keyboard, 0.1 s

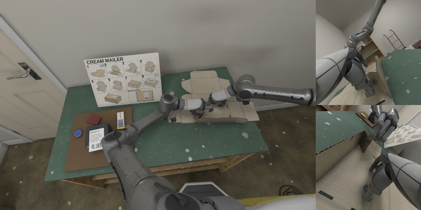R 292 816 496, -1 100 6, -100 -1 0, 30, tips 14 18 122, 16 82 123, 6 47 80, -11 44 72. L 217 759 422, 63 78 -1, -78 63 1, 31, tips 14 -18 122, 16 -82 123, 7 -47 80, -11 -43 71. Base. Camera 823, -5 84 54, 100 6 0

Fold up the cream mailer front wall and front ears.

R> z4 L> d5 s5 x2
